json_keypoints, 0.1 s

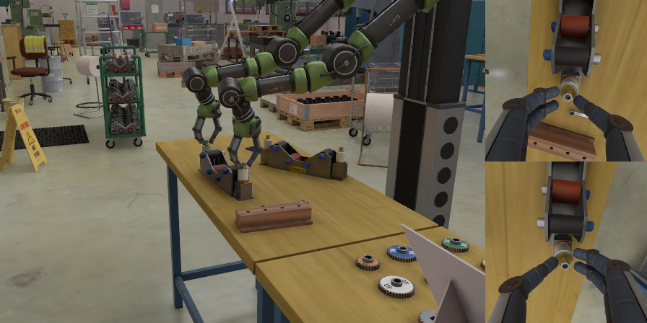R 645 -291 125, 10 0 -100, 96 26 9, 22, tips 0 -20 145, 12 19 146, -12 19 147. L 615 18 125, 9 -3 -100, -99 -8 -9, 21, tips 0 20 145, 12 -18 146, -12 -18 146. Base. Camera 1147 1385 595, -34 -89 -30, -93 36 0
{"right": {"points": [633.3, -290.2, 244.9, 624.7, -296.1, 123.5, 664.9, -285.0, 127.4], "thumb": [0.0, -20.2, 145.2], "index": [11.5, 18.8, 146.3], "middle": [-11.5, 18.6, 146.9]}, "left": {"points": [603.8, 21.4, 244.6, 594.9, 16.4, 123.3, 635.2, 19.8, 127.0], "thumb": [0.0, 19.7, 145.1], "index": [11.5, -18.1, 146.3], "middle": [-11.5, -17.9, 146.5]}, "base": [0.0, 0.0, 0.000]}

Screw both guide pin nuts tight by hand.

{"right": {"points": [631.3, -290.3, 244.7, 627.6, -307.4, 124.1, 655.2, -276.1, 126.1], "thumb": [0.0, -20.0, 145.1], "index": [11.5, 19.1, 146.3], "middle": [-11.5, 18.5, 146.9]}, "left": {"points": [601.5, 22.5, 244.5, 595.6, 5.5, 124.1, 627.7, 30.9, 125.9], "thumb": [0.0, 20.0, 145.2], "index": [11.5, -18.0, 146.7], "middle": [-11.5, -18.2, 146.6]}, "base": [0.2, -0.1, 0.000]}
